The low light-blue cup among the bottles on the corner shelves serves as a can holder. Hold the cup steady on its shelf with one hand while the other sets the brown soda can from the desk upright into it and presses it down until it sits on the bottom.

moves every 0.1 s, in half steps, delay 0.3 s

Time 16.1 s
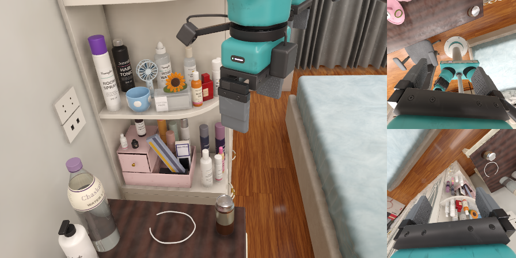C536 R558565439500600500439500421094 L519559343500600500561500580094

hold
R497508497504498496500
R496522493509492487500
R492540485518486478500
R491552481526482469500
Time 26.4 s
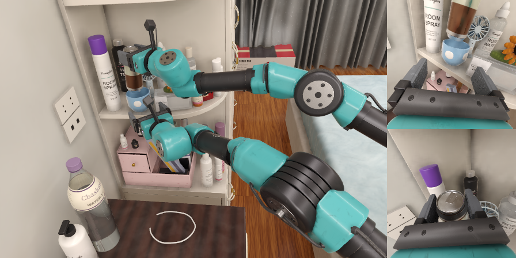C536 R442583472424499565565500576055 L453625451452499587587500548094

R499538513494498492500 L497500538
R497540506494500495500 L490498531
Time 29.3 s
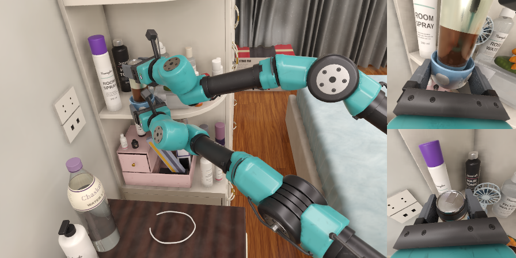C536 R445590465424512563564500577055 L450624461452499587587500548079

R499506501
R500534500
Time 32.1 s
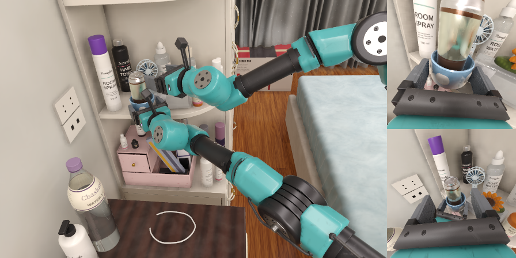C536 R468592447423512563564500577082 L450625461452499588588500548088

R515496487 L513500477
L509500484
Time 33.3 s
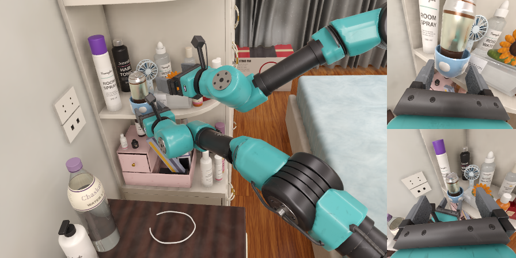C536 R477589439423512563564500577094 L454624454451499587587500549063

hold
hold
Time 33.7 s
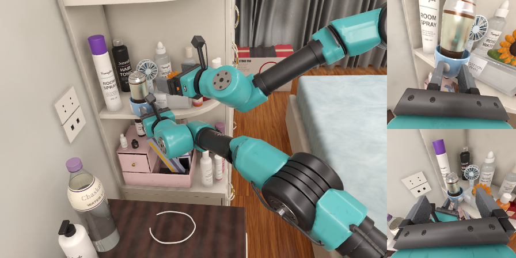C536 R477589439423512563564500577094 L454624454452499587587500549032

L491502519
L491500516
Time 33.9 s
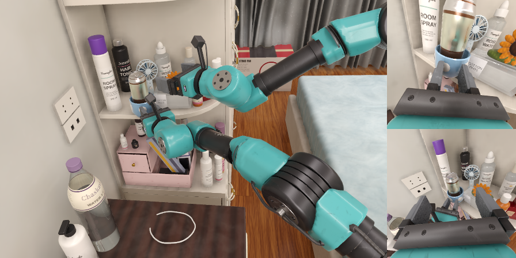C536 R477589439423512563564500577094 L454624454451499587587500549032

L491500516
L489498517
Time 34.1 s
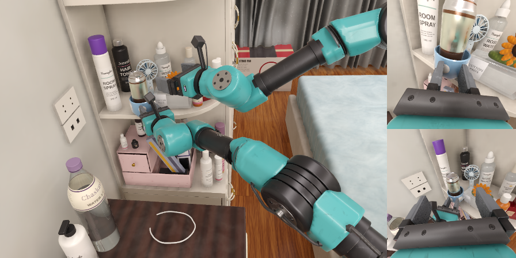C536 R477589439423512563564500577094 L453624456452499587587500548032

L489500517
L493500513
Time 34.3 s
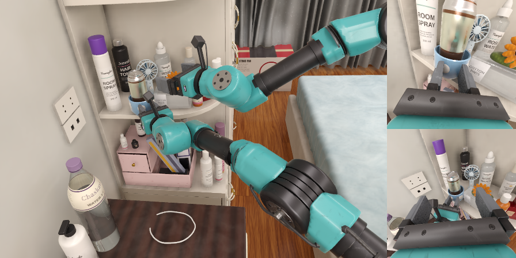C536 R477589439423512563564500577094 L453625458452499587587500548032

L500500497
L509500481
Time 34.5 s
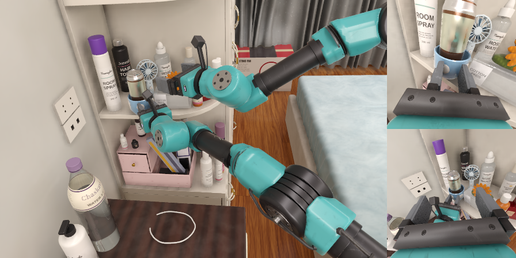C536 R477589439423512563564500577094 L452624459452499588588500548032

L517496470500500500540
L524502460500500500540
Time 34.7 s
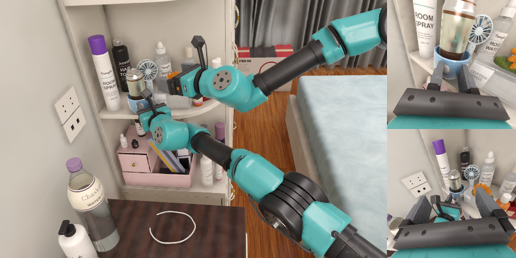C536 R477589439423512563564500577094 L451625461452499587587500548032

L527500451500500500540
L529500448499500499540
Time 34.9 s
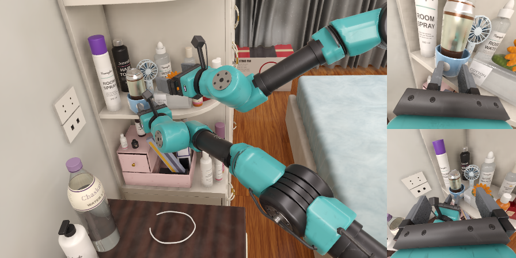C536 R477589439423512563564500577094 L452624459452498587587500548032

L528500449499500499540
L521500462500500500533
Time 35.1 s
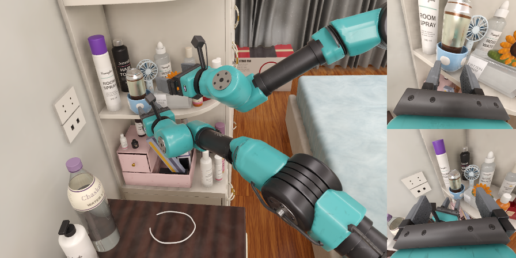C536 R477589439423512563564500577094 L455624453451498587587500549047

L513500474
L507500487
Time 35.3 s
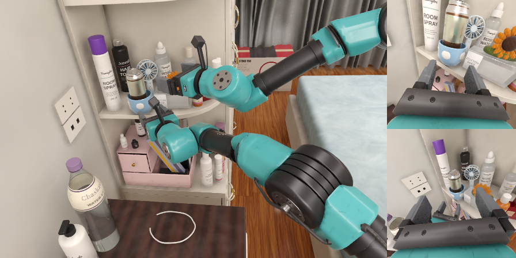C536 R477589439423512563564500577094 L458624448451498587587500549065

hold
hold
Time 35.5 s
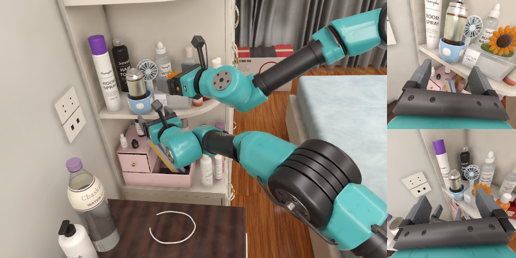C536 R477589439423512563564500577094 L460624444451498587587500549079

hold
hold
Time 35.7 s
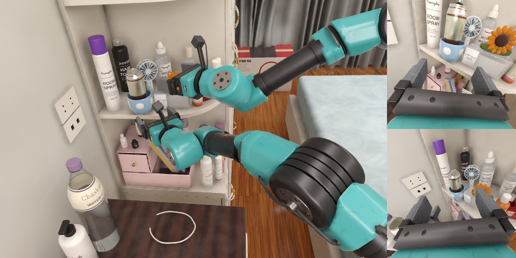C536 R477589439423512563564500577094 L461624443451498587587500549094

hold
hold
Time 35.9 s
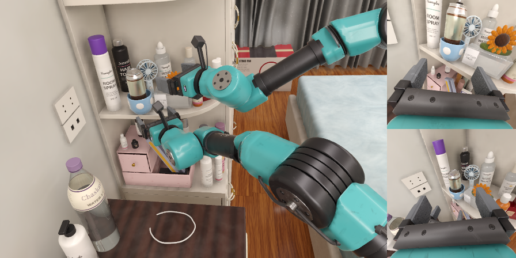C536 R477589439423512563564500577094 L461624443451498587587500549094

hold
hold
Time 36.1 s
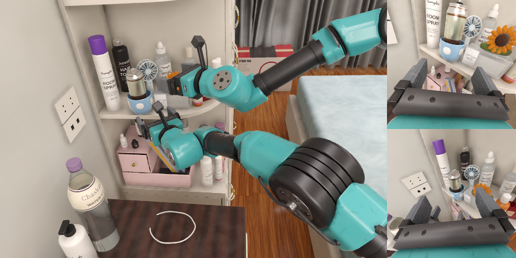C536 R477589439423512563564500577094 L461624443451498587587500549094

hold
hold
